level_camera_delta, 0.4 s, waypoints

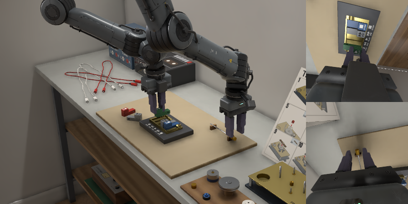R 232 751 1354, 0 100 0, -86 0 -51, 35. L -20 715 1476, 0 100 -1, -86 0 -51, 23. Base. Camera 807, -2 42 91, 100 5 0

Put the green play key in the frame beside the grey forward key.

R500500500 L509506479500500500490 B500500500
